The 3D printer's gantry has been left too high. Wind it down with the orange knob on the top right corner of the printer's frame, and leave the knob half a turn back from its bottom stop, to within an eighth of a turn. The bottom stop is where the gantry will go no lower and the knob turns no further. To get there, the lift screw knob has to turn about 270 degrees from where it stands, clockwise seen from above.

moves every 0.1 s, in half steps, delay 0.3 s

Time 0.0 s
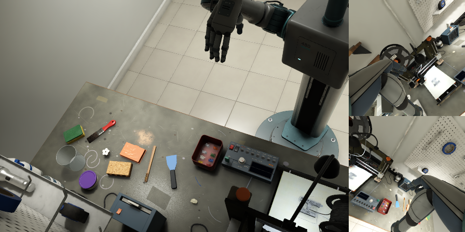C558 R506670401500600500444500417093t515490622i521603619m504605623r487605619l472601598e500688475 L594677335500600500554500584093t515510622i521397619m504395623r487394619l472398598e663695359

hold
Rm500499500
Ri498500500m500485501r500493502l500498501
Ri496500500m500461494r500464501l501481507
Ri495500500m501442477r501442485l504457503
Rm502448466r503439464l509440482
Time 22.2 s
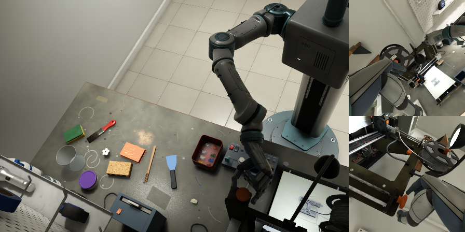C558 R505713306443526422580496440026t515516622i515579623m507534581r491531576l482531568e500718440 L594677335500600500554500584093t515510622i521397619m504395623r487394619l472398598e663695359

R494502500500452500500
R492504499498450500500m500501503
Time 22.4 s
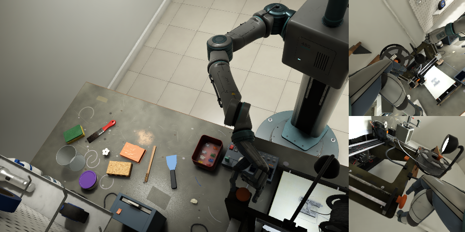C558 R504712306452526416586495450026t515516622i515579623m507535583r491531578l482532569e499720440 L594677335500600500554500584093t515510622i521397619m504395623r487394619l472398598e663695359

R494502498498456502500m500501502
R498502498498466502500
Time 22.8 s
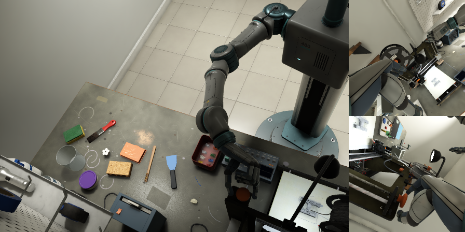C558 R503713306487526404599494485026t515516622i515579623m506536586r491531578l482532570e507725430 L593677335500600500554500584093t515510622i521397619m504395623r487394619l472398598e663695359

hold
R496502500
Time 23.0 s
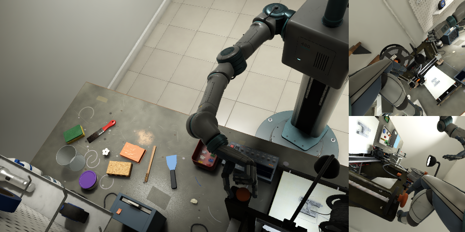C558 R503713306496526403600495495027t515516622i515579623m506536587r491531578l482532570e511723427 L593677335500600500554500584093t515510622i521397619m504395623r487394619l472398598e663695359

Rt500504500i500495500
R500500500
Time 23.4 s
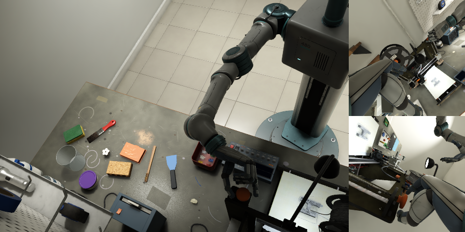C558 R504713306499526403600495497027t515516622i515579623m506536587r491531578l482532570e514721425 L593677335500600500554500584093t515510622i521397619m504395623r487394619l472398598e663695359

Rt500501500i500495500
R498502502500502500500t500503500i500495500
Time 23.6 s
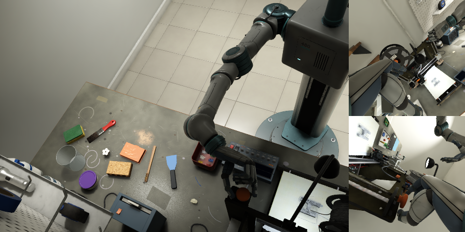C558 R504713306499526403600495497023t515518622i515576623m506536587r491531578l482532570e513721425 L593677335500600500554500584093t515510622i521397619m504395623r487394619l472398598e663695359

Rt500504500i500494500
R500502500t500505500i500494499
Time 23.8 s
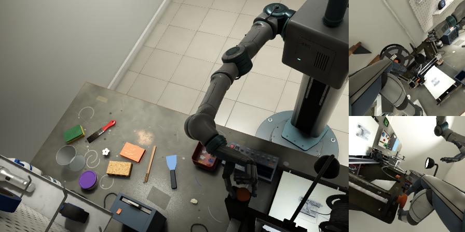C558 R504713306499526403600495497020t515519622i515572623m506536587r491531578l482532570e513721426 L594677335500600500554500584093t515510622i521397619m504395623r487394619l472398598e663695359

R502502500t501503499
R502504500t501509498i501490499m500499497r500499497l501499498
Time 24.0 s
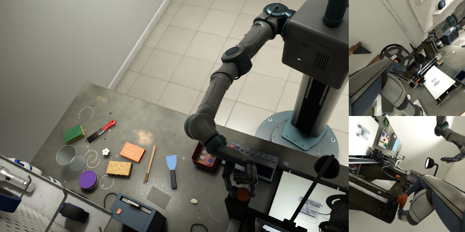C558 R504713306498526403600495496017t515520622i515569623m506536587r491531578l482532570e511722427 L594677335500600500554500584093t515510622i521397619m504395623r487394619l472398598e663695359

R500504500500502500500t502515496i502485497m500498496r500499496l501499496
R500502500500508500500t503519495i503483496m500498496r500499496l502499496
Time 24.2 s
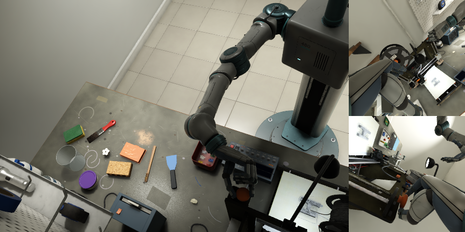C558 R504713306498526403600495496016t514521622i515568623m506536587r491531578l482532570e511723427 L593677335500600500554500584093t515510622i521397619m504395623r487394619l472398598e663695359

R500504500500516500500t503520494i503481495m500498496r500499496l502499496
R502504500502522500500t503523493i503479494m501498496r500499496l501499496
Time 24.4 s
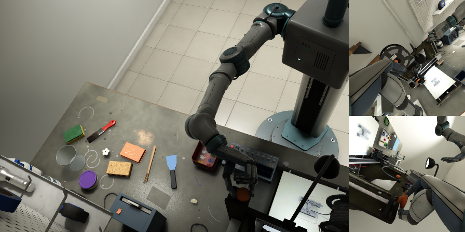C558 R504713306498526403600495496015t514521622i515567623m506536586r491531577l482532569e511723427 L594677335500600500554500584093t515510622i521397619m504395623r487394619l472398598e663695359

R502504500502526500500t504525492i504477493m501498496r500499496l501499496
R502504502500528500500t504526492i504476493m500499496r500499496l501499496e465502539
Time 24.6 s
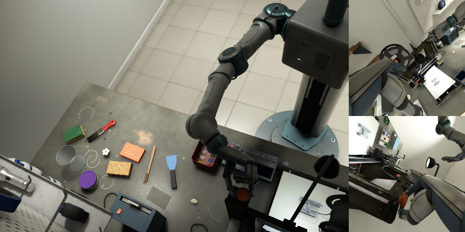C558 R504713306495526403600495494014t514522622i515566623m506535584r492530575l483531567e509724428 L594677335500600500554500584093t515510622i521397619m504395623r487394619l472398598e663695359

R504504502500530500500t505525492m500499496r500499496l501500497
R504504502500532500500m500499496r500499496l500500497
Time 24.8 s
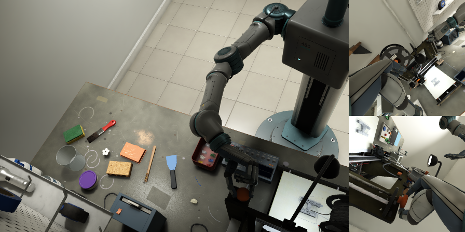C558 R504713306485526405599495484012t513522622i515566623m507533581r492530573l484531563e504727433 L594677335500600500554500584093t515510622i521397619m504395623r487394619l472398598e663695359

R506504500500534500500i504475493m500499496r500499496
R506506500502536500500m500499496r500499496l500501498
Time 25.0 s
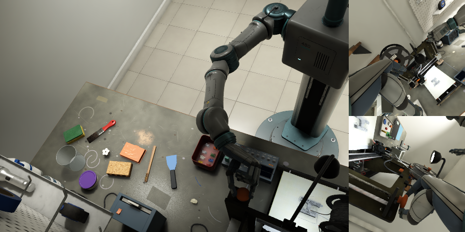C558 R504713306475526407596495473011t513523622i515566623m507533578r492529571l484530561e500726437 L594677335500600500554500584093t515510622i521397619m504395623r487394619l472398598e664695359

R506506502502536500500e503444516
R506508502502534500500m500500497r500500497l500501499
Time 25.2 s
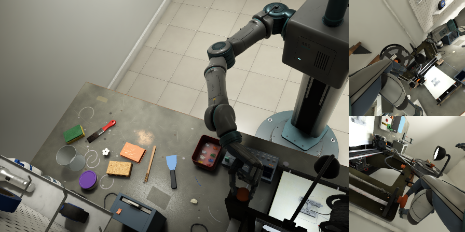C558 R504713306464526410592495461011t513523622i515566623m507532576r492528569l484530559e499722439 L593677335500600500554500584093t515510622i521397619m504395623r487394619l472398598e664695359

R506508500500536500500e516466497
R506506500500536500500
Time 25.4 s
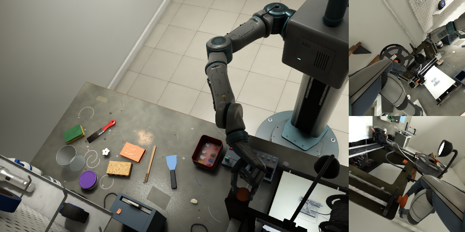C558 R504713306452526416586495450010t513524622i515567623m507532574r492528567l483531558e499716441 L593677335500600500554500584093t515510622i521397619m504395623r487394619l472398598e664695359

R506506500502536498500t506524492m500501498r500501498
R506506500502536498500
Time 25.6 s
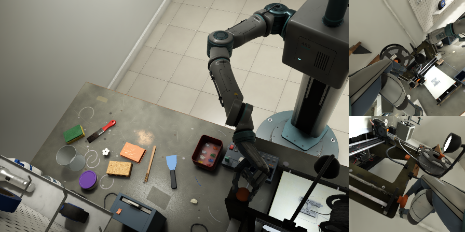C558 R504713306442526423579496439011t513524622i515567623m507532572r492528566l483531557e501712441 L594677335500600500554500584093t515510622i521397619m504395623r487394619l472398598e663695359

R506506500500538500500
R506506500500536500500
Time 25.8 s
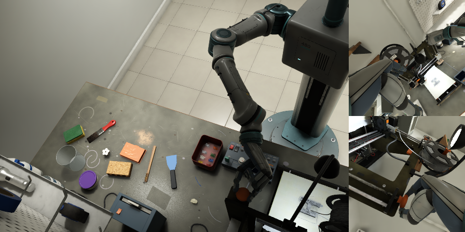C558 R504713306435525429573495432011t513524622i515567623m507532572r492528565l483531557e502711440 L594677335500600500554500584093t515510622i521397619m504395623r487394619l472398598e663695359

R506506500500532500500e532500470
R506506500502530500500
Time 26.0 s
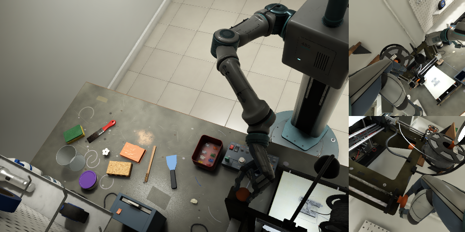C558 R504713306426526438564495423011t513524622i515567623m507533570r492528565l483531556e505710437 L593677335500600500554500584093t515510622i521397619m504395623r487394619l472398598e663695359

R506506502502528500500
R506506502500526500500
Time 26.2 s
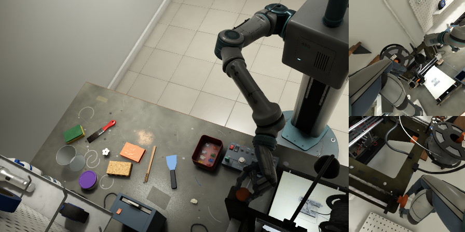C558 R504713306419526448553495415011t513524622i515567623m507533570r492529565l483531556e509709434 L594677335500600500554500584093t515510622i521397619m504395623r487394619l472398598e663695359

R506506502500522500500t507523492r500500498
R506506504502514498500
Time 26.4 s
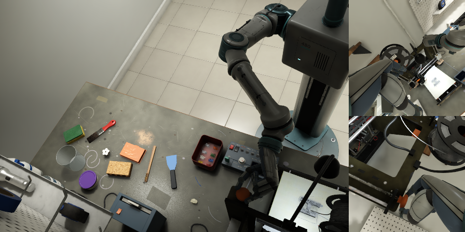C558 R504713305414526456544495410011t513524622i515567623m507533570r492529565l483531556e512709431 L593677335500600500554500584093t515510622i521397619m504395623r487394619l472398598e663695359

hold
hold
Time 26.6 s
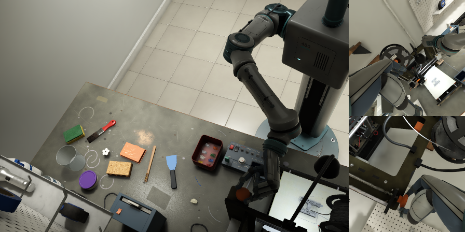C558 R504713305409525467533494406011t513524622i515567623m507533570r492529565l483531556e518708427 L593677334500600500554500584093t515510622i521397619m504395623r487394619l472398598e663695359

Rt506518494i503478495
R504504504t502507499i501492499r500500499
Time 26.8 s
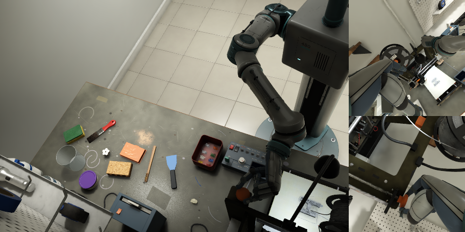C558 R504713306408526470529495405010t513525622i515568623m507533570r492529564l483531556e519707426 L593677334500600500554500584093t515510622i521397619m504395623r487394619l472398598e663695359

R504502504t500499500i500501500r500500501
R506500506t500497500i500503500r499500500
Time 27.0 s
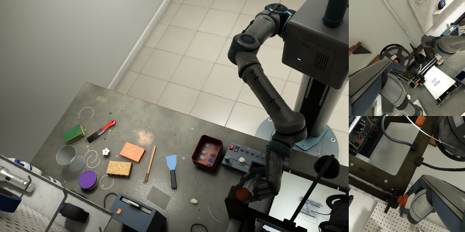C558 R504713306408526470529495405011t513524622i515568623m507533570r492529564l483531556e519707426 L593677334500600500554500584093t515510622i521397619m504395623r487394619l472398598e663695359

R509494507500500500500t500495500i500504500r500500499
R509486511t501485500i500515500m500502505r500500503l500500502
R510478523t502479500i501526497m500501510r500499506l500499506
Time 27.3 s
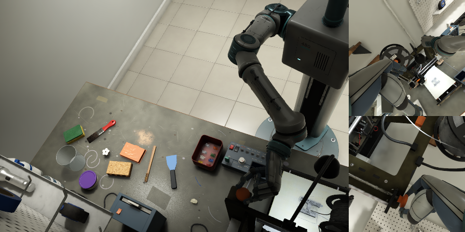C558 R505713306408526471529495404013t513524622i515570623m507533570r492528565l483531557e519707426 L593677335500600500554500584093t515510622i521397619m504395623r487394619l472398598e663695359

R511476535t502484500i501519498m500500510r499502509l499500507
R512472547i500508499m499502510r499502507l499501510
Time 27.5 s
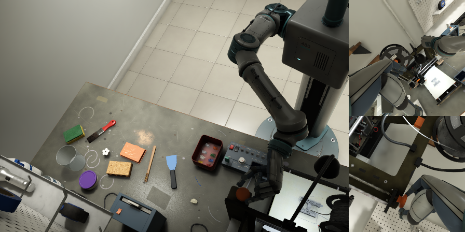C558 R506712307408526470529495405021t513518622i515575623m507533571r492528565l483531557e519706427 L593677335500600500554500584093t515510622i521397619m504395623r487394619l472398598e663695359

R510472559m499502507
R509474572m499502505r500501503l500501502
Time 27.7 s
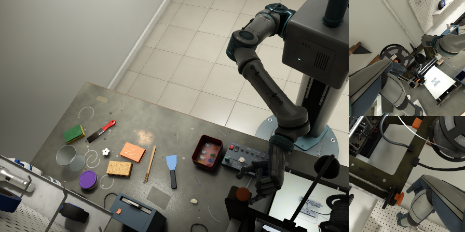C558 R507710310408526470529495405040t514507622i515590622m507534577r492528569l483531560e518705428 L594677335500600500554500584093t515510622i521397619m504395623r487394619l472398598e663695359

R508478576m500501503r500501503l500501502
R507482568l500501502
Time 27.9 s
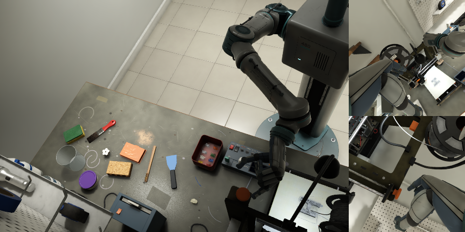C558 R508706317408526470530495405046t515503622i515593621m506535584r491530574l482531567e514700434 L593677335500600500554500584093t515510622i521397619m504395623r487394619l472398598e663695359

R504488554l500501504
R502494530
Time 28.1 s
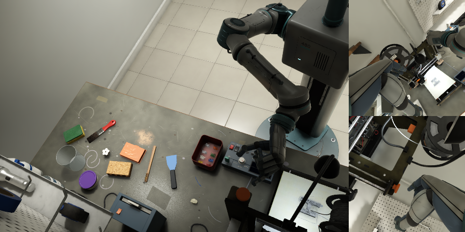C558 R509703325408526470530494405047t515502622i515593622m506536586r492531576l482532567e510697441 L594677335500600500554500584093t515510622i521397619m504395623r487394619l472398598e663695359

Rl500500501
Rl501500501
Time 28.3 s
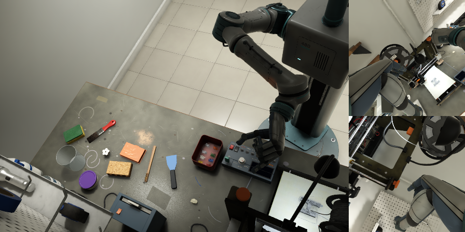C558 R510702330408526470530494405047t515502622i515593622m506536586r491531577l482532569e508696443 L593677335500600500554500584093t515510622i521397619m504395623r487394619l472398598e663695359

hold
hold
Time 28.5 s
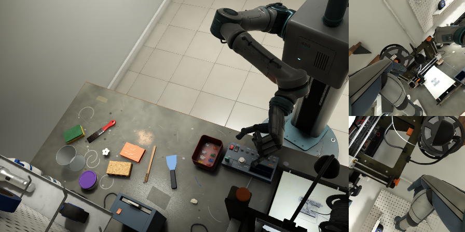C558 R510702333408526470530494405047t515502622i515593622m506536586r491531578l482533570e507695446 L593677335500600500554500584093t515510622i521397619m504395623r487394619l472398598e663695359

hold
hold
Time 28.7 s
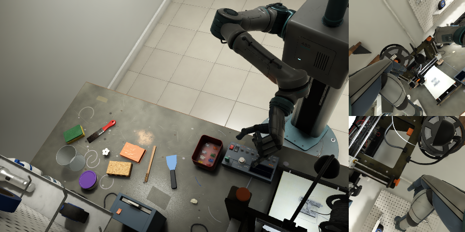C558 R510702332408526470529495405047t515502622i515593622m506536586r492531578l482532570e507695446 L594677335500600500554500584093t515510622i521397619m504395623r487394619l472398598e663695359

hold
hold
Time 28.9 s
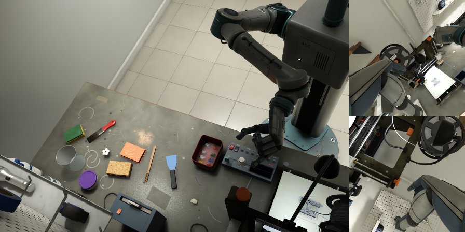C558 R510702333408526470529495405047t515502622i515593622m506536586r492531578l482532570e507695446 L593677335500600500554500584093t515510622i521397619m504395623r487394619l472398598e663695359

hold
hold
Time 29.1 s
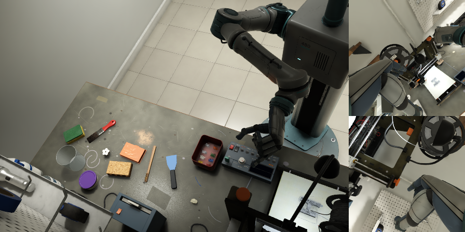C558 R510702333408526470529495405047t515502622i515593622m506536586r492531578l482532570e507695446 L593677335500600500554500584093t515510622i521397619m504395623r487394619l472398598e663695359

hold
hold
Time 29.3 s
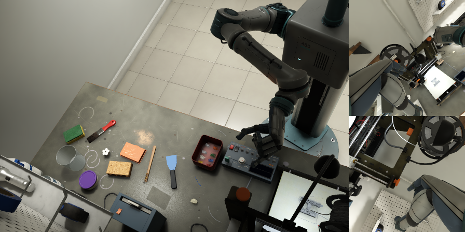C558 R510702333408526470529495405047t515502622i515593622m506536586r492531578l482532570e507695446 L593677335500600500554500584093t515510622i521397619m504395623r487394619l472398598e663695359

hold
hold
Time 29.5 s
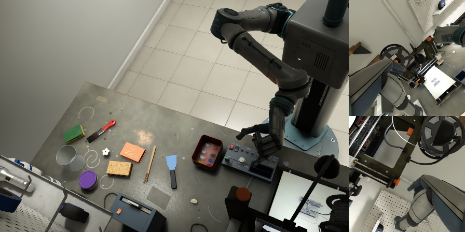C558 R510702333408526470529495405047t515502622i515593622m506536586r492531578l482532570e507695446 L593677335500600500554500584093t515510622i521397619m504395623r487394619l472398598e663695359

hold
hold
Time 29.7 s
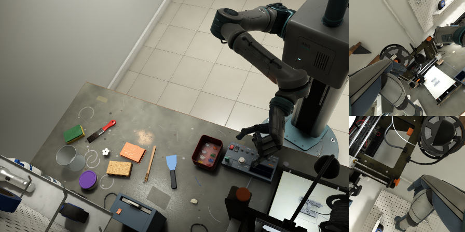C558 R510702333408526470529495405047t515502622i515593622m506536586r492531578l482532570e507695446 L593677335500600500554500584093t515510622i521397619m504395623r487394619l472398598e663695359

done
